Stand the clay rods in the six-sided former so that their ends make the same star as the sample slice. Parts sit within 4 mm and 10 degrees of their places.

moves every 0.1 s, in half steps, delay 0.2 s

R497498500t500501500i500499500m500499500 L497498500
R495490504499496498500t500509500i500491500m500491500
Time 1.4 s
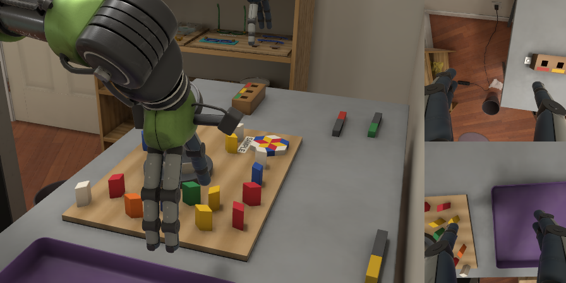C525 R492585385511599496471500404126t500425646i512574647m488574647e413520423 L532586608510599505467507406126t500575645i512426647m488426647e458517578

R496476511495490494500t500512500i500488500m500488500
R493468526491480489500t500511499i500489499m500489499
R488468543487472487500t500510499i500490499m500490499
R484474559486466483500t500511500i500489500m500489500
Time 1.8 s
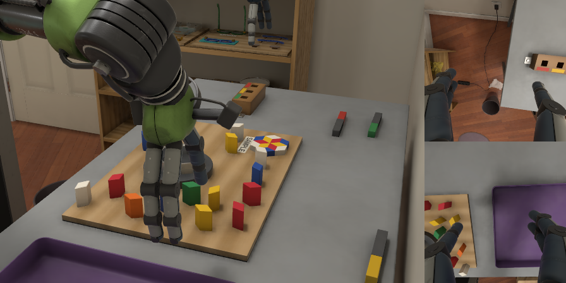C525 R492584386513599495473499404111t500435646i512563647m488563647e412520424 L532586608509599505467507406126t500575645i512426647m488426647e459517578

R482480571485464481500t500512500i500488500m500488500
R481486579487464480500t500512500i500488500m500488500
R479488583487464480500t500512500i500488500m500488500
R479492586488462479500t500512500i500488500m500488500
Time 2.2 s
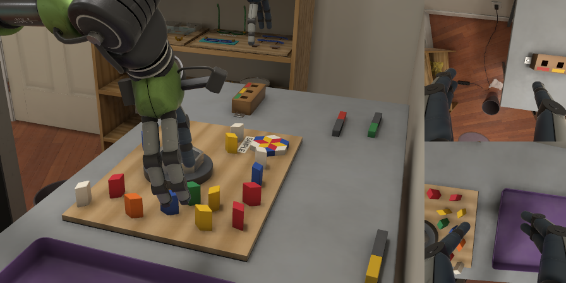C525 R491579395523597491491493401084t500449645i512550647m488550647e406524431 L532586608509599505467507406126t500575645i512426647m488426647e459517578

R478494587490462478500t500512500i500488500m500488500
R477496590492462478500t500512500i500488500m500488500
R477498590492462478500t500512500i500488500m500488500
R477500590494462477500t500512500i500488500m500488500
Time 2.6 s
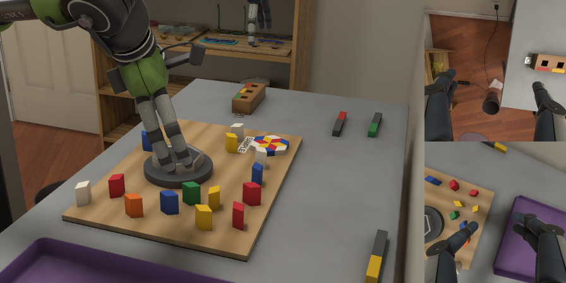C525 R488578409536593490510485402055t500463646i512536647m488536647e396528439 L532586608509599505467507406126t500575645i512426647m488426647e459517578

R476500588496462475500t500504499i500497499m500497499
R478502584497464477500t500512497i500491498m500491498
R479504579497466477500t500503500i500498500m500498500
R484504559498474481500t500510497i500492498m500492498
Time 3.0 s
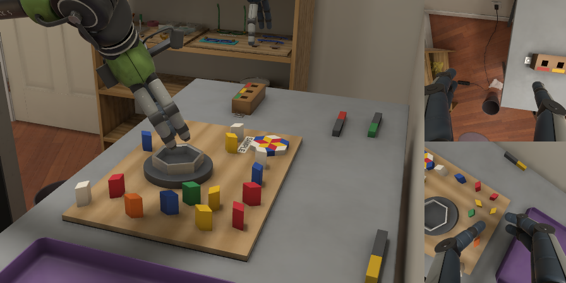C525 R486578422548588495526480406033t500475645i512525646m488525646e386530446 L532586608509599505467507406126t500575645i512426647m488426647e459517578

R488502536t500498501i500499501m500499501
R494500515501492494500t500505499i500496500m500496500
Rt500497502i500502501m500502501
Rt500497502i500502501m500502501
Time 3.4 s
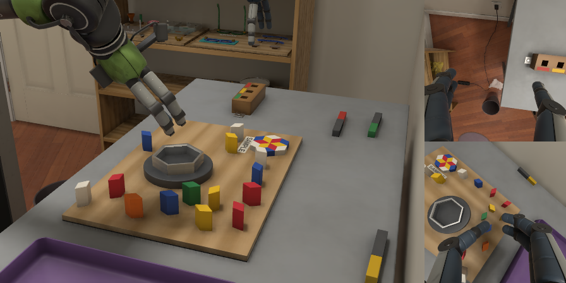C525 R484578433557582501538475411021t500481644i512519646m488519646e379530450 L532586608509599504467507406126t500575645i512426647m488426647e459517578

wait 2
Rt500499500
hold
R495498497
hold
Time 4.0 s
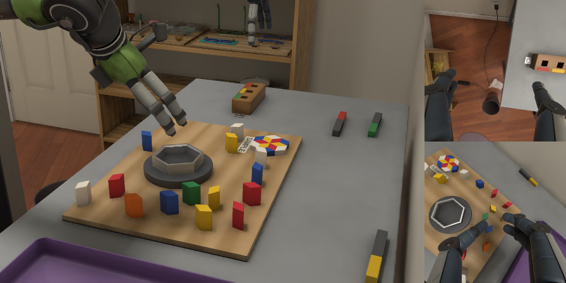C525 R484578434557582502539475411026t500478646i512521647m488521647e378530450 L532586608509599504467507406126t500575645i512426647m488426647e459517578

hold
hold
R500500500
R515508503
R536520507
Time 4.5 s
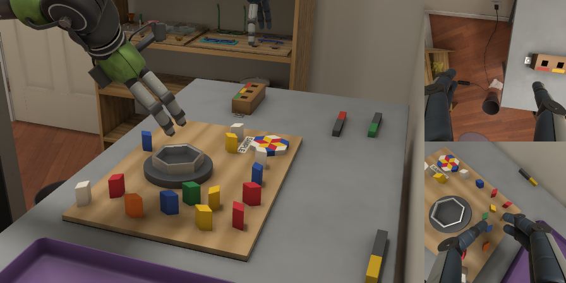C525 R483578434557582502539475411026t500478646i512521647m488521647e378530450 L532586608509599505467507406126t500575645i512426647m488426647e459517578

R566534511500498500500
R587544515
R602550518
R606556520500498500500
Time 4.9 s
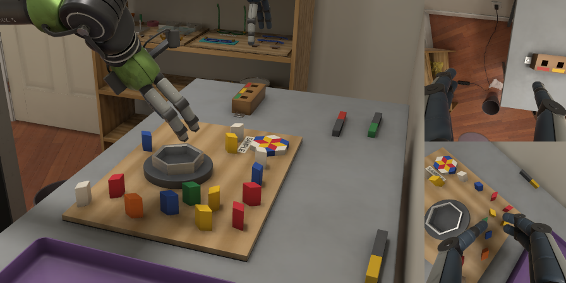C525 R488581435557582502539475412026t500478646i512521647m488521647e382530448 L532586608509599504467507406126t500575645i512426647m488426647e459517578

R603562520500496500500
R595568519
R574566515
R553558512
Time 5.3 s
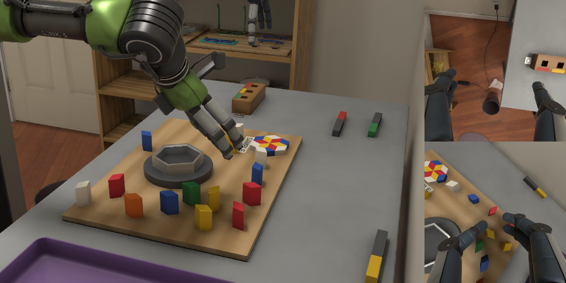C525 R508592438557582503541475412026t500478646i512521647m488521647e398528444 L532586608509599505467507406126t500575645i512426647m488426647e459517578

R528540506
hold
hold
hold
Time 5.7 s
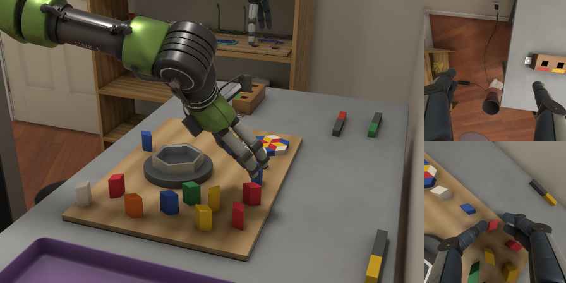C525 R516601440557582504541475412026t500478646i512521647m488521647e411524442 L532586608509599505467507406126t500575645i512426647m488426647e458517578

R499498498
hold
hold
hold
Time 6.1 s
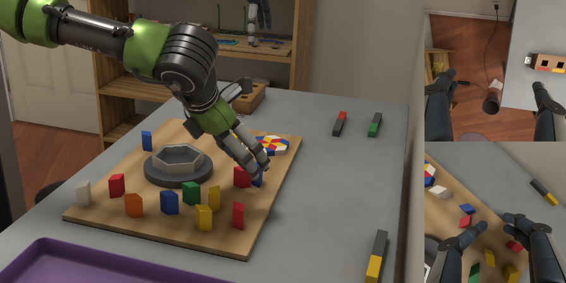C525 R517601440557582503541475412026t500478646i512521647m488521647e412524442 L532586608509599504467507406126t500575645i512426647m488426647e458517578

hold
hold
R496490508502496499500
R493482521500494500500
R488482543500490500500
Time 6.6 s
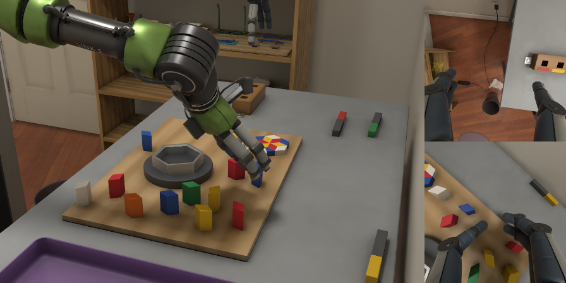C525 R517601440557582503541475412026t500478646i512521647m488521647e412524442 L532586608509599505467507406126t500575645i512426647m488426647e459517578

R481488566501488502500
R477500583501486502500
R476510588501486502500
R480520577500488500500
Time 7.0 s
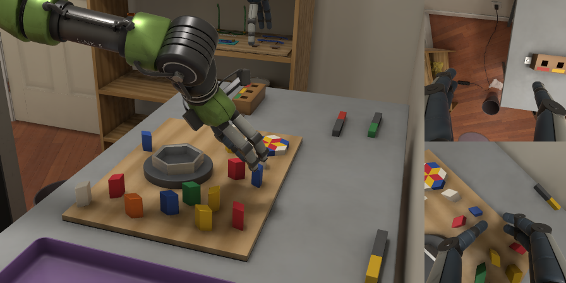C525 R516599445557582506545475414026t500478646i512521647m488521647e410525443 L532586608509599505467507406126t500575645i512426647m488426647e459517578

R482526561500490500500
R486522537
hold
hold
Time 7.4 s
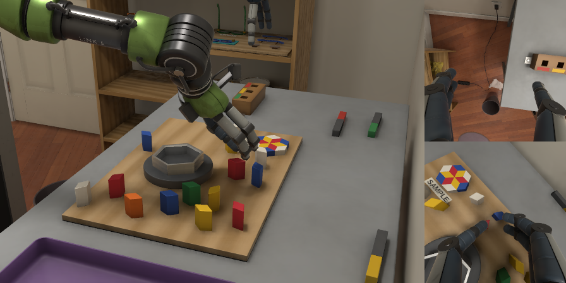C525 R513602458556583510551475418026t500478646i512521647m488521647e408526447 L532586608509599504467507406126t500575645i512426647m488426647e459517578

hold
R497498500
hold
hold
hold
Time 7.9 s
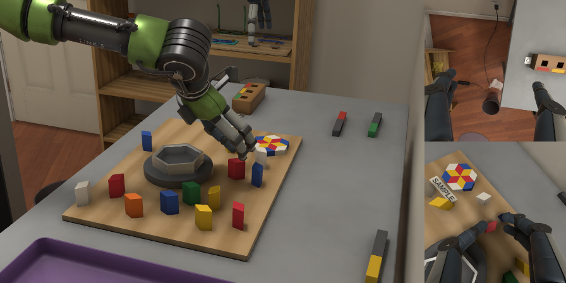C525 R512603461556582511552475418026t500478646i512521647m488521647e408526447 L532586608509599505467507406126t500575645i512426647m488426647e459517578

R498498504501496502500
R496498508500494503500
R496498508
R497498505500496500500
hold
R497498500
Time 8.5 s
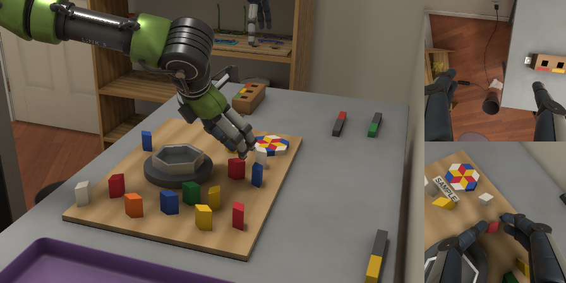C525 R512603462554583512554476420026t500478646i512521647m488521647e409525447 L532586608509599505467507406126t500575645i512426647m488426647e459517578

hold
hold
R496510498
R496522498
R497530497
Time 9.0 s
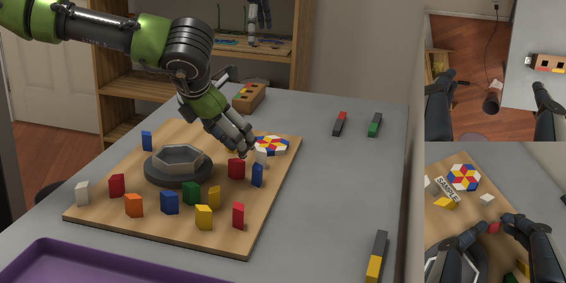C525 R512603462554583513555476420026t500478646i512521647m488521647e409525447 L532586608509599505467507406126t500575645i512426647m488426647e459517578

R499530498500498500500
R499520498
hold
hold
